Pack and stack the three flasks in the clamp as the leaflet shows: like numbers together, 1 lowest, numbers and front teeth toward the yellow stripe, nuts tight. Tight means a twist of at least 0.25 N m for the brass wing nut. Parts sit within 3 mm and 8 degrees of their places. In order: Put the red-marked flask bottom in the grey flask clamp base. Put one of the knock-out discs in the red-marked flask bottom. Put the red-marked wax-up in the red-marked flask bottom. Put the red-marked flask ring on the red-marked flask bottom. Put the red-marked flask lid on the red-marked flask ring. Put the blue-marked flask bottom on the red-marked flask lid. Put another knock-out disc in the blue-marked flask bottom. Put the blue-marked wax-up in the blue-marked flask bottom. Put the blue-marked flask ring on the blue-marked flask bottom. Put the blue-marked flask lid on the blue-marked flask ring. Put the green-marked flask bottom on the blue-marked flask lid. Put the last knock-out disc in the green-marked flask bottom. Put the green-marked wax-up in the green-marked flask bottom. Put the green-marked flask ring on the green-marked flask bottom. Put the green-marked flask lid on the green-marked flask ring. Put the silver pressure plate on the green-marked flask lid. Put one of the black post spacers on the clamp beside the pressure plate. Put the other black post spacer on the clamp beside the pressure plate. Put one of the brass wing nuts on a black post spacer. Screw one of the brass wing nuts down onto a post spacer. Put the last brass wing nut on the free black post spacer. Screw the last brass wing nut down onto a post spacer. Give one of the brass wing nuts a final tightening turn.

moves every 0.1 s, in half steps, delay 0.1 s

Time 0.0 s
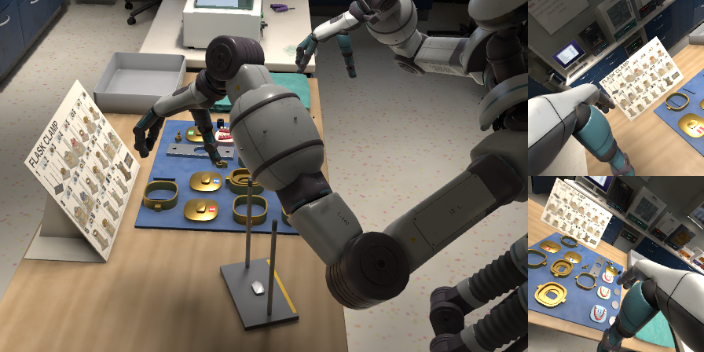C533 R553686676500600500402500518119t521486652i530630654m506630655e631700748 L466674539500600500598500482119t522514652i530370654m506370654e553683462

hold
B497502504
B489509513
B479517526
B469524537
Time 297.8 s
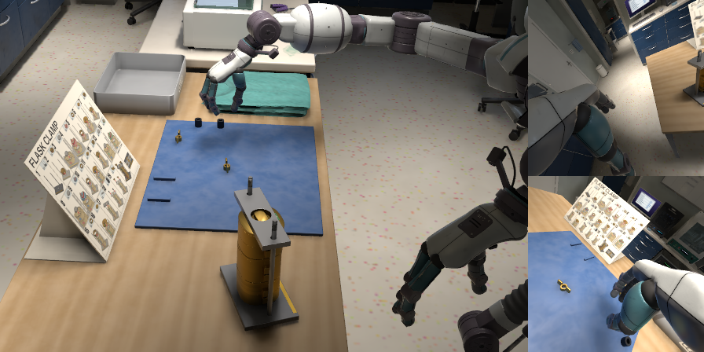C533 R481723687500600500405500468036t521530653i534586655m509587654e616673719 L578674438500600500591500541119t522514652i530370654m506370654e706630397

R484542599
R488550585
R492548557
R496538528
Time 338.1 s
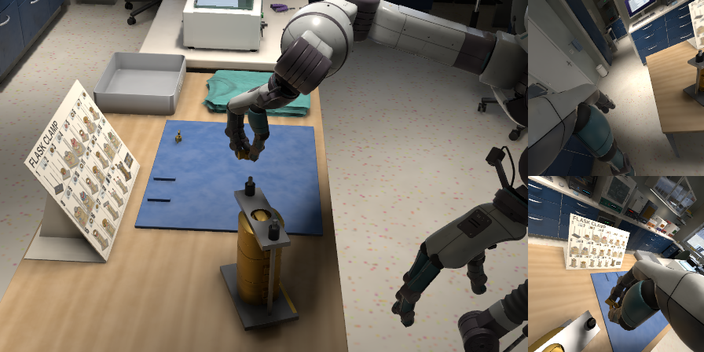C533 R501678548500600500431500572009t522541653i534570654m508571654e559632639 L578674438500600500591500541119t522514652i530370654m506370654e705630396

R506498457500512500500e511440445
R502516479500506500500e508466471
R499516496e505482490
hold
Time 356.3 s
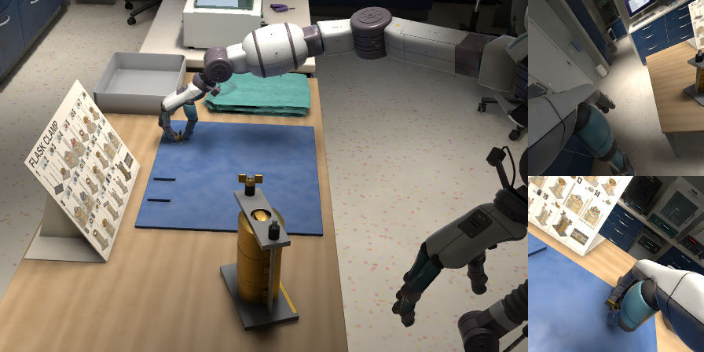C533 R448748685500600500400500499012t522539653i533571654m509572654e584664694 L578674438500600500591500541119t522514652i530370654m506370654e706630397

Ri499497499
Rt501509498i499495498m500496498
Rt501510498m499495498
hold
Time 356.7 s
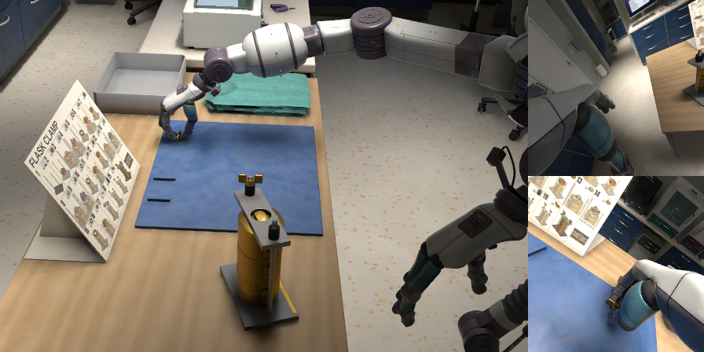C533 R448748685500600500400500499010t522540653i533570654m509572654e584664694 L578674438500600500591500541119t522514652i530370654m506370654e706630397

Rm499495498
Rt501510497m500495498
hold
hold
hold
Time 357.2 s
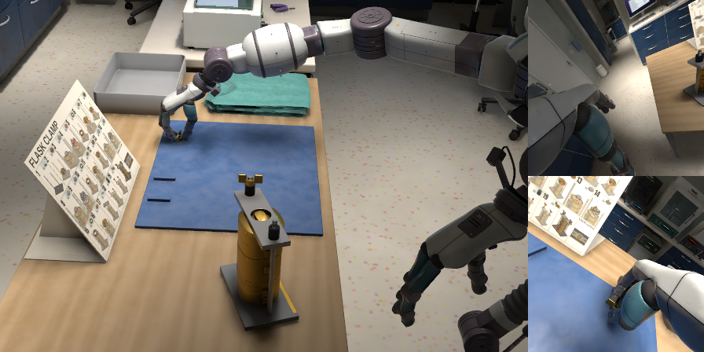C533 R448748685500600500400500499010t522540653i533570654m509572654e584664694 L578674438500600500591500541119t522514652i530370654m506370654e706630397

hold
R501482498
R503460491
R510434472t500511497i499495498
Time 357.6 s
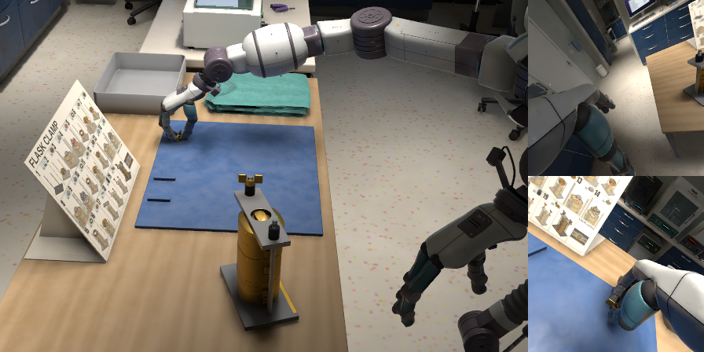C533 R448747684500600500400500499010t522540653i533570654m509572654e584664694 L578674438500600500591500541119t522514652i530370654m506370654e706630397

R519420451500498500500t500510498
R525420430t500511497m500494497e518446520
R530430418t501513496i499494498m500493497e515446514
R533440407499496498500t501514496e514454511
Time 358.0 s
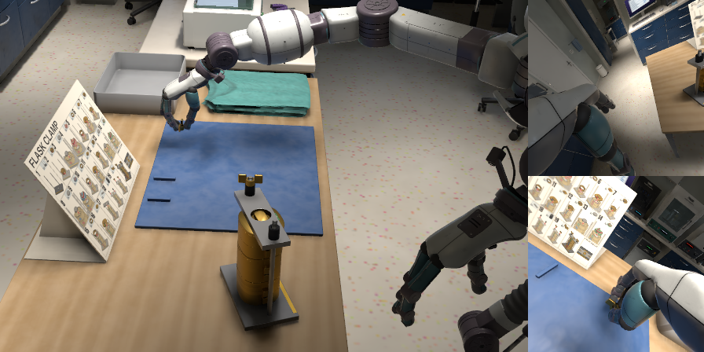C533 R451733676499600500400499498010t521540653i533570654m509572654e587655698 L578674438500600500591500541119t522514652i530370654m506370654e706630397

R535442406t501515495i499493498m499492497e513462509
R535442406499496498500e507468504
R533440407e501466498
R534444404499496498500e498468494
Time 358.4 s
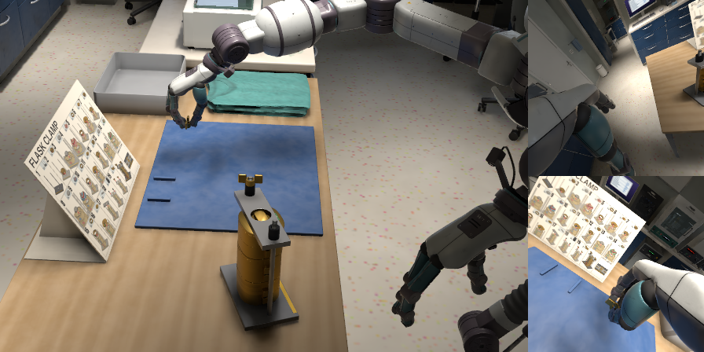C533 R459719654499600500400500496009t522541653i534570654m509572654e590645700 L578674438500600500591500541119t522514652i530370654m506370654e705630397

R533444402499496498500e495466489
R533448402499496498500e492468486
R533446402e489468484
R537458401499496498500e488472481
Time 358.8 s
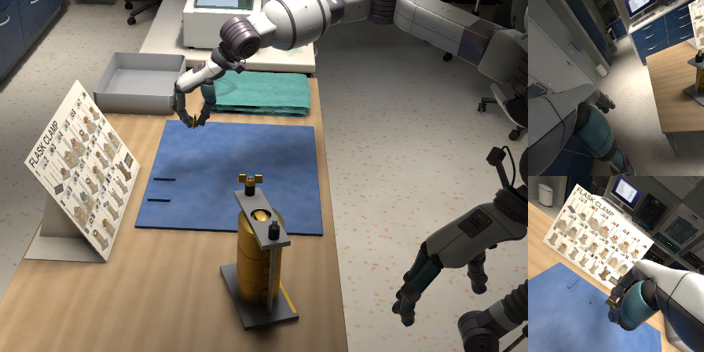C533 R466707635500600500400500494009t522541653i534570654m509572654e589639698 L578674438500600500591500541119t522514652i530370654m506370654e706629396

R537456399e485472477
R536458397500496500500e481472472
R536460397e478472467
R537460395499496498500e477472465
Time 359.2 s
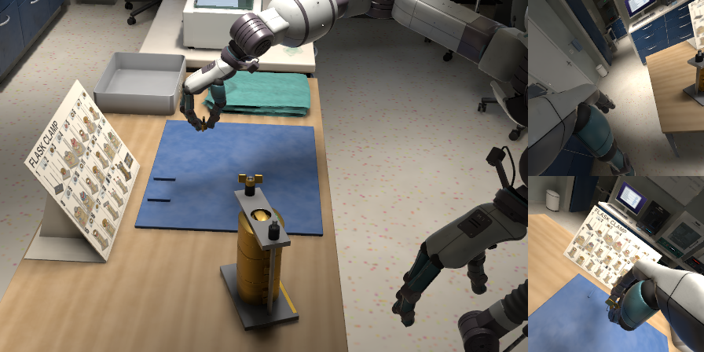C533 R474699614499600500400499491009t522541653i534570654m509572654e585633693 L578674438500600500591500541119t522514652i530370654m506370654e705630397

R536458397499496498500e476470461
R538466397499496498500e475470457
R538468397500496500500e474470454
R537466395500496500500e472472450
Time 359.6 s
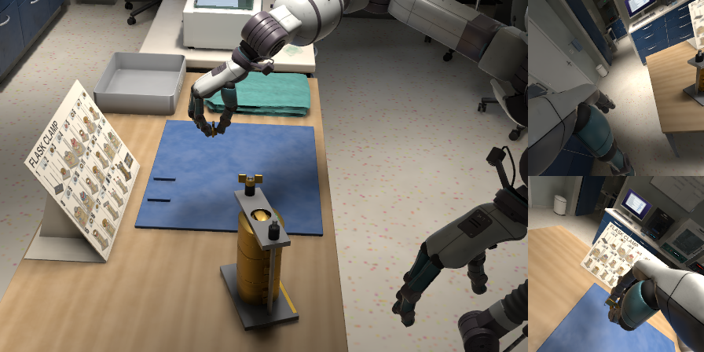C533 R481691593500600500401500489009t521541653i534570654m509572654e581627684 L578674438500600500591500541119t522514652i530370654m506370654e705629397

R537468395500496500500e471474446
R537472395499496498500t501512497i499495498e473474445
R537472395499496498500t501513496i499494498m500492496e474470441
R537474395t501514496m500491496e472472433
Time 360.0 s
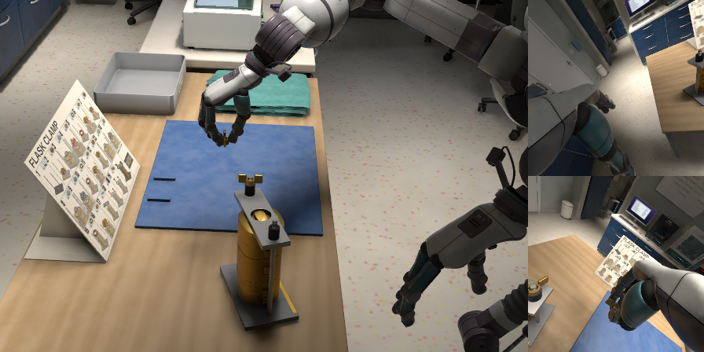C533 R489685572500600500401500487010t522541653i534570654m509571654e575621673 L578674438500600500591500541119t522514652i530370654m506370654e705630397

R539476394500496500500t500510498i499496499m500494497e474474433
R537480399500496500500t500511497e476478434
R534480404500496500500e479480435
R533482409t501511497e480480433
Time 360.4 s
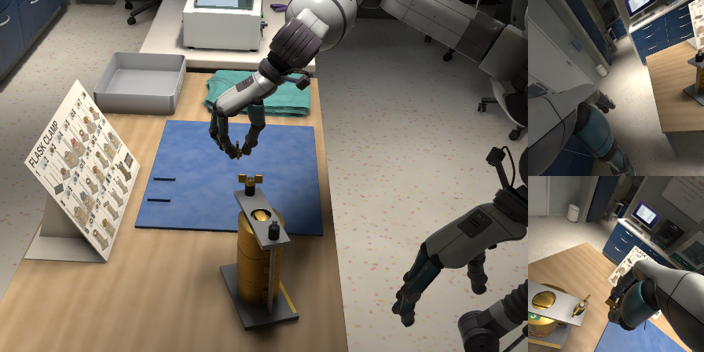C533 R496681553500600500401500484010t521540653i534570654m509571654e571617662 L578674438500600500591500541119t522514652i530370654m506370654e705630396

R533480409500496500500t501510497e482480432
R536482404500496500500e483482428
R536482397e483484422
R539484392500496500500e485482415
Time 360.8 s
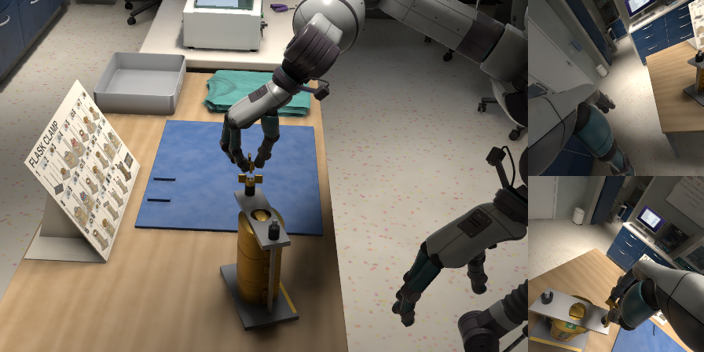C533 R503677534500600500402500482010t522540653i534570654m509571654e567613648 L578674438500600500591500541119t522514652i530370654m506370654e705630396

R539486392t500511497m499493497e489482414
R538498397498496501500t500510497m499494497e489490416
R533508409e490500424
R521520439t500512497m500493497e492504446
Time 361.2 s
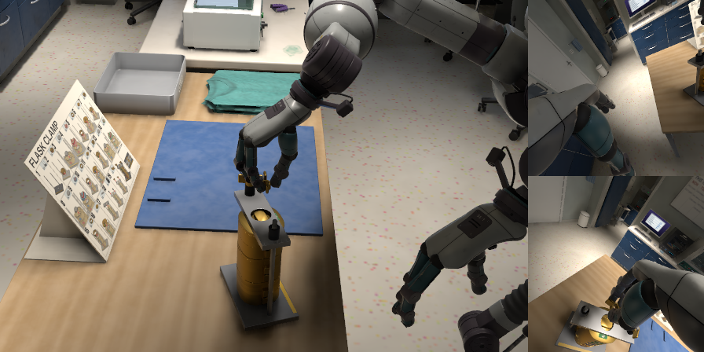C533 R511675512500600500402500480010t522540653i534570654m509571654e565610630 L578674438500600500591500541119t522514652i530370654m506370654e705630396

R512526469500498500500t500510497m500494497e493510471
R503518491t500511497
Rt500510497
hold
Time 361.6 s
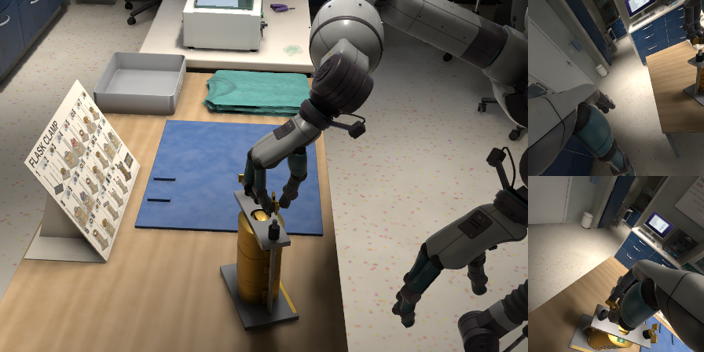C533 R514679504500600500402500479010t522540653i534570654m509571654e564611623 L578674438500600500591500541119t522514652i530370654m506370654e706630397

hold
hold
hold
hold
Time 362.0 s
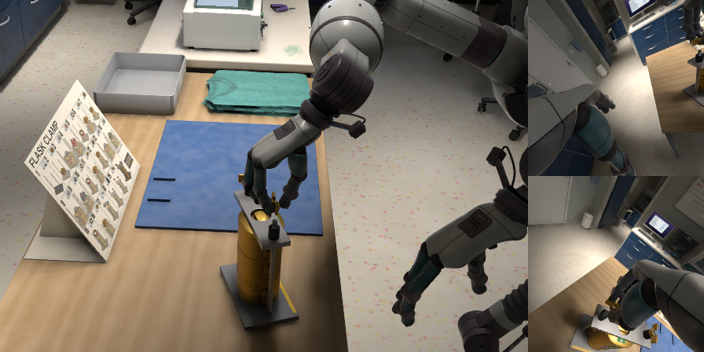C533 R514679504500600500402500479010t522540653i534570654m509571654e564611623 L578674438500600500591500541119t522514652i530370654m506370654e706630397

hold
R500502500
R502506499498502501500
R501510498
R501512498
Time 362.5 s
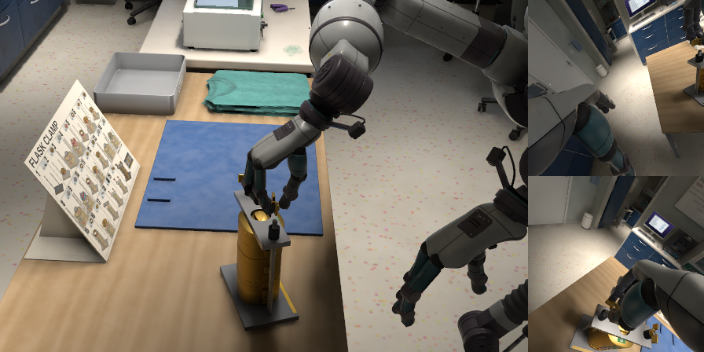C533 R514679504500600499402500479010t522540653i534570654m509571654e563612623 L578674438500600500591500541119t522514652i530370654m506370654e706630397

R499510498
R500510500500502500500
R500510500
R502510499
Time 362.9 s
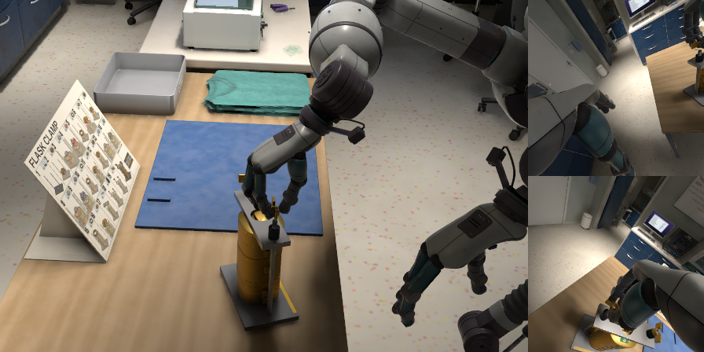C533 R514682503500600499402500481010t522540653i534570654m509571654e563613622 L578674438500600500591500541119t522514652i530370654m506370654e706630397

R500510500
R500510500
R500512500
R500510500
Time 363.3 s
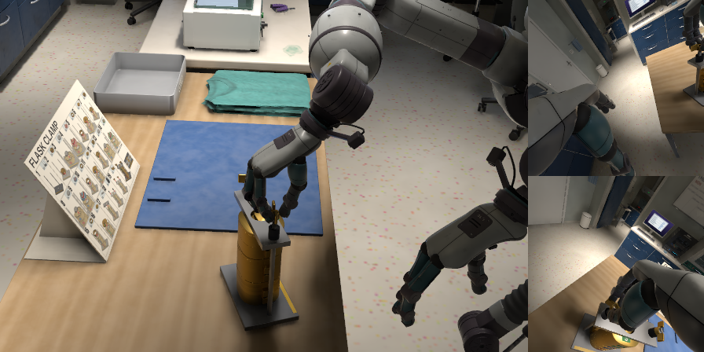C533 R514684503500600499402500481010t522540653i534570654m509571654e562614622 L578674438500600500591500541119t522514652i530370654m506370654e706630397

R500510500
R500510500
R501512502
R499512502
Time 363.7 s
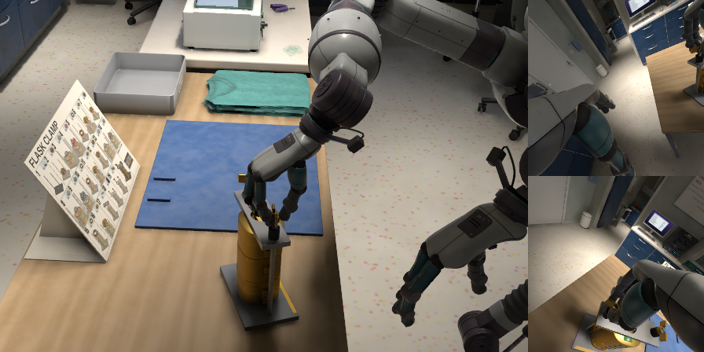C533 R514686503500600499402500481010t522540653i534570654m509571654e562615622 L578674438500600500591500541119t522514652i530370654m506370654e706630397

R498510501
R498510501
R498508501t500513497
R500500500t500515496m499494498
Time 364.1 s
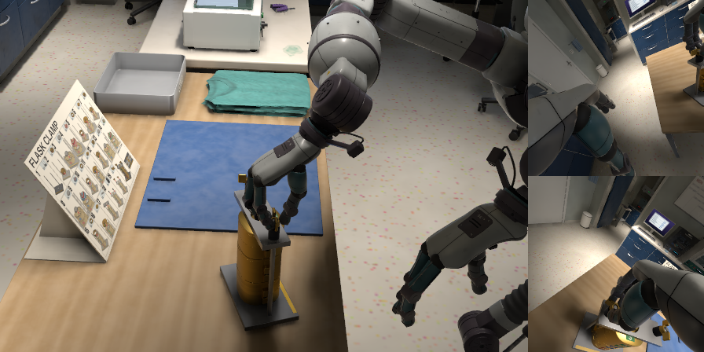C533 R514688503500600499402500480010t522540653i533570654m509570653e562616622 L578674438500600500591500541119t522514652i530370654m506370654e706630397

R498500501i499495498
Rm499493497
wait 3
Rt500510497i499497499m500495498
Rt500503500i500499500m500499500
R497500503t500499500i500501500m500501500
hold
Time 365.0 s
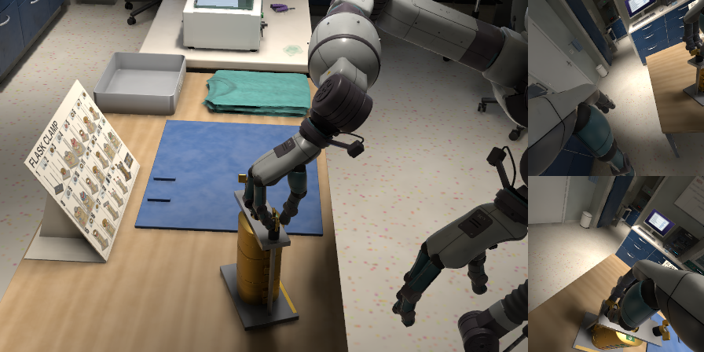C533 R514688503500600499402500480011t522539653i534570654m508571654e562617622 L578674438500600500591500541119t522514652i530370654m506370654e706630397

Ri500501500m500501500
Rt500500499i500501500m500501500
Rt500498500i500504500m500504500
Rt499494500i500511500m500509501
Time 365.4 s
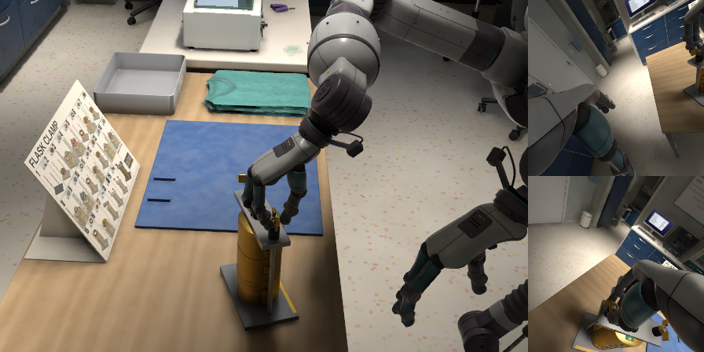C533 R514688504500600499402500481014t522537653i534572655m508572653e562617623 L578674438500600500591500541119t522514652i530370654m506370654e706630397

Rt499489500i500514500m500512501
Rt499488500i500514500m501513501
Rt500490500i500511500m501512500
Rt500496500
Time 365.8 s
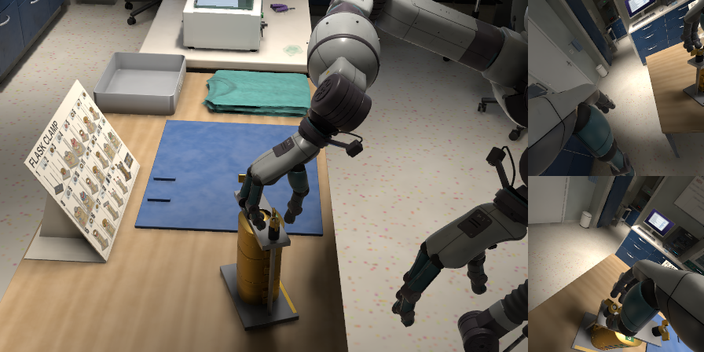C533 R514688504500600499402500481039t521526653i534587654m509585654e562617623 L578674438500600500591500541119t522514652i530370654m506370654e706630397

hold
hold
R501500496
R503494480
R501490462502500499500
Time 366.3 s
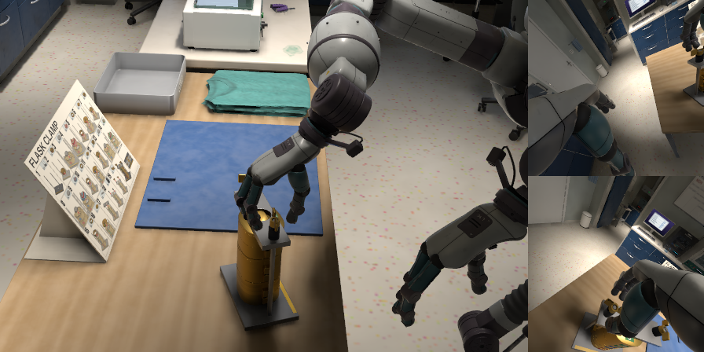C533 R514688503500600499402500481047t521524653i534592654m509591654e562617622 L578674438500600500591500541119t522514652i530370654m506370654e706630397

R492492446
R476498442e499504440
R454500457e497510449
R439500483e495516470
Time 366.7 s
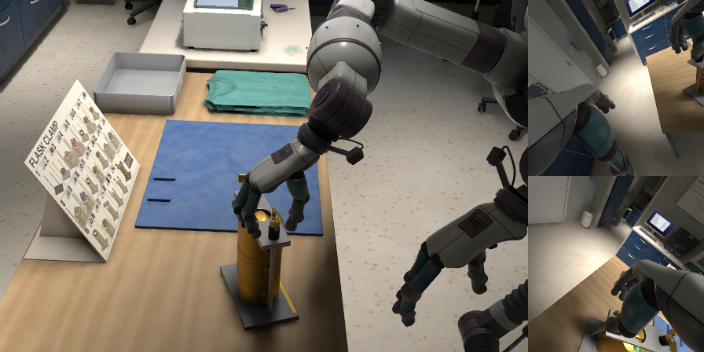C533 R512686494501600500402501480047t521524653i534592654m509591654e561617613 L578674438500600500591500541119t522514652i530370654m506370654e705630397

R441500513e496512499
R455500537
R476498545
R491500540
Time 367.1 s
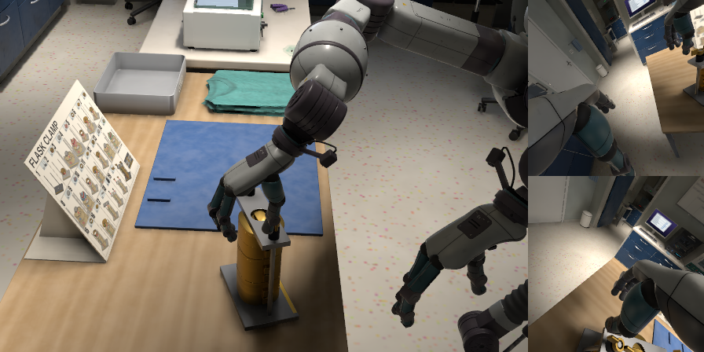C533 R501686496501600500402501481047t521524653i534592654m509591654e560620613 L578674438500600500591500541119t522514652i530370654m506370654e706630397

R500500521
hold
hold
hold
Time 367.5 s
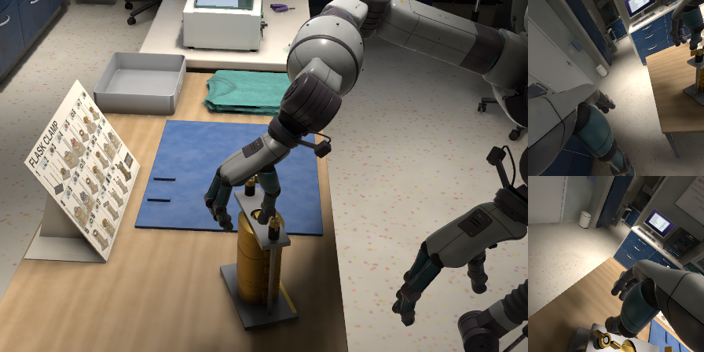C533 R500686500500600500402500480047t521524653i534592654m509591654e560620616 L578674438500600500591500541119t522514652i530370654m506370654e706630397

R502500520500490500500
R508500539500482500500
R528500546500478500500e505496565
R553500530500478500500
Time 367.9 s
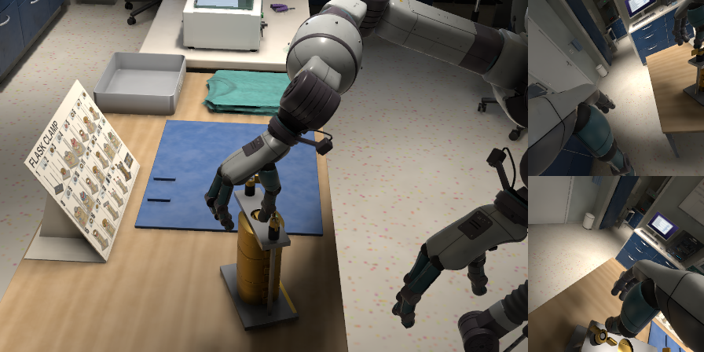C533 R501686503500600500403500475047t521524653i534592654m509591654e560620621 L578674437500600500591500541119t522514652i530370654m506370654e706630397

R563500496500478500500
R559500459500478500500
R528502433501478498500t501497500e494506460
R493502427501478498500e492512446
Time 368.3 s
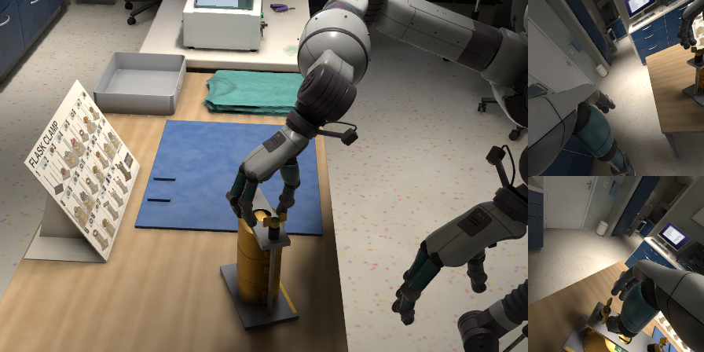C533 R512686504499600500408499460045t520526653i534592654m509591654e561620627 L578674438500600500591500541119t522514652i530370654m506370654e706630397

R457502448499478498500t503499500e490524459
R438502481498478501500t503502500e490532486
R442500524498478501500t502504500e493530525
R464500553498478501500t500505500e497524553
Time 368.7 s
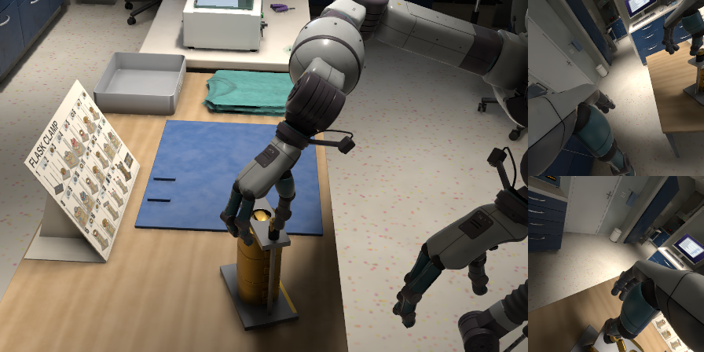C533 R506686493500600501416501445051t523520653i534592654m509591654e559624619 L578674437500600500591500541119t522514652i530370654m506370654e706629396

R502500564498478501500t498505500e503512574
R538502556498478501500t495501500
R563498523498476501500t495498500
R569502486500478500500t497496500
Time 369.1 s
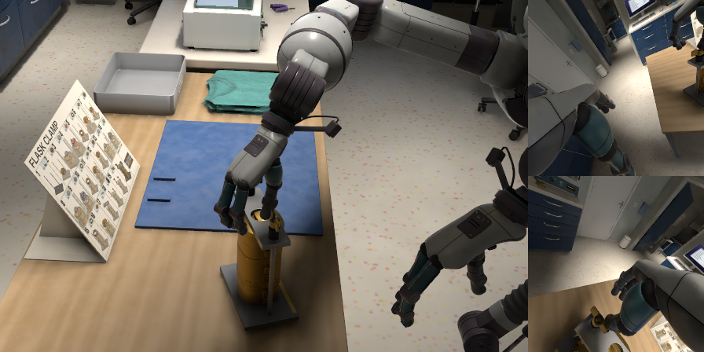C533 R505686503500600500426500433042t523529653i534592654m509591654e559627631 L578674438500600500591500541119t522514652i530370654m506370654e706630397

R549502448502478499500t499495500e496502472
R516502428502478499500t501495500e489512443
R477502436499478498500t503497500e486524439
R449502461499478498500t504501500e489532455
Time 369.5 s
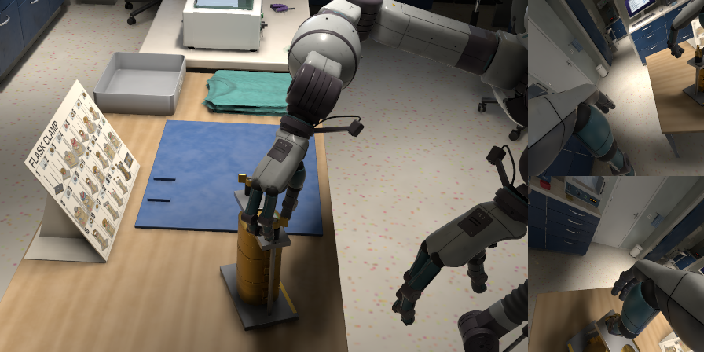C533 R515686494500600501439500421051t518520653i534592654m509591654e558629625 L578674438500600500591500541119t522514652i530370654m506370654e706629396

R441504505500478500500t503504500e493534490
R451500540498478501500t500506500e494536521
R482496564498478501500t498505500e499526552
R518504568500478500500t496501500e504522568
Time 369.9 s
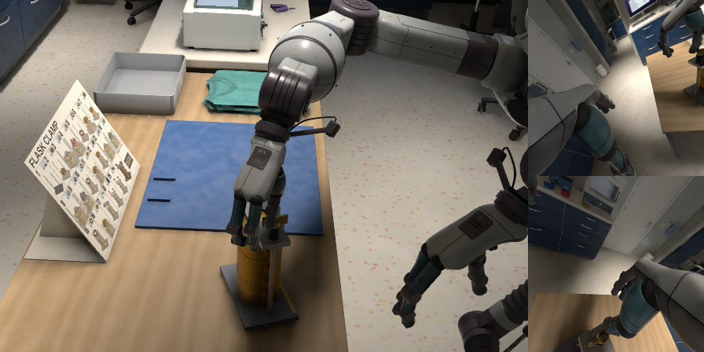C533 R506686493500600501451500413046t525525653i534592654m509591654e557634623 L578674437500600500591500541119t522514652i530370654m506370654e706629397

R552500543500478500500t496498500e507508558
R571500508500478500500t498496501e502508529
R563500467500476500500t499496501e495510485
R538508439501476498500t501496501e491514450
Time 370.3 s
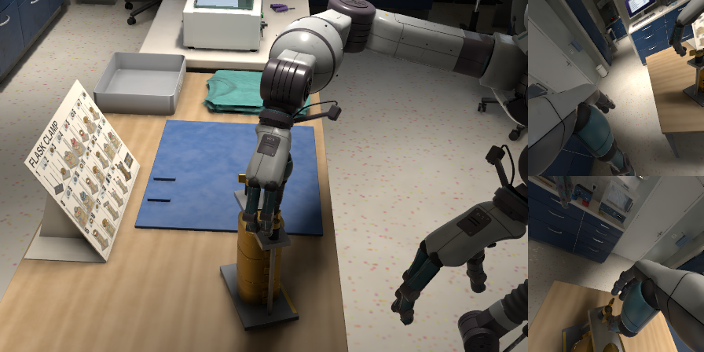C533 R513686502499600500465500406044t519527653i534592654m509591654e557637634 L578674438500600500591500541119t522514652i530370654m506370654e706629397

R496494430499478498500t502498500e492510431
R465504446499478498500t503502500
R443506486500478500500
R440502522500478500500t499506499
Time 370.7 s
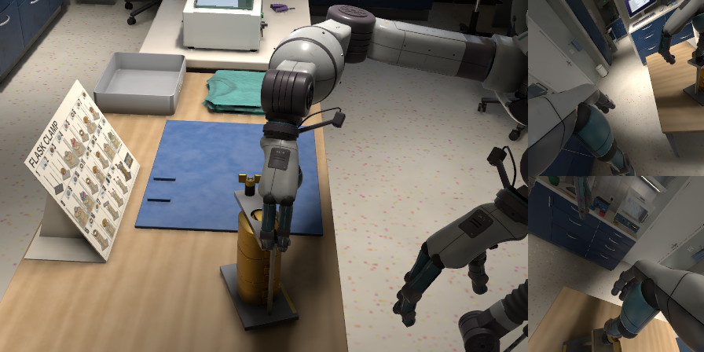C533 R514687489500600500483500401051t524520654i534592654m509591654e555643620 L579674438500600500591500541119t522514652i530370654m506370654e706629396

R465500556500478500500t497505499
R498502570500478500500t496501499
R537502560500478500500t496497500e503512558
R564502533500478500500e502506543
